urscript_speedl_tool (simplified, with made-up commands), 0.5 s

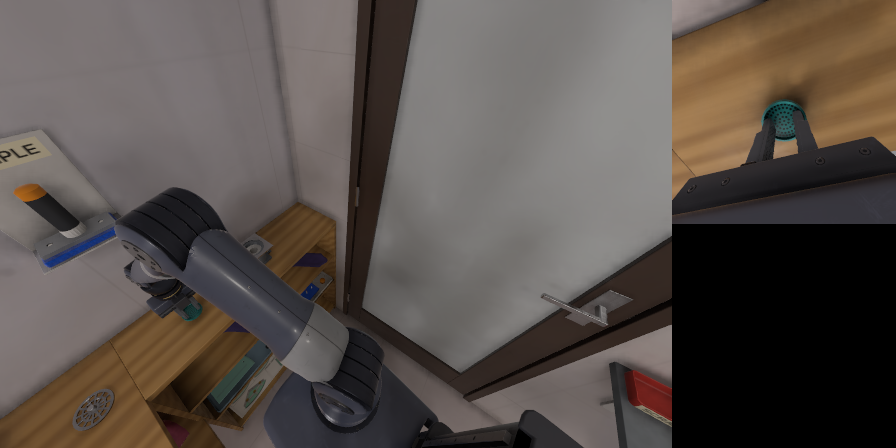R -449 675 311, 0 100 0, 60 0 80, 26. Base. Camera 700, 0 70 72, 100 0 0

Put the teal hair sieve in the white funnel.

speedl(in_tool([0.000, 0.000, -0.009, 0.00, 0.00, 0.00]), a=5)
rq_move(175)
set_base([0.000, 0.000, 0.000])
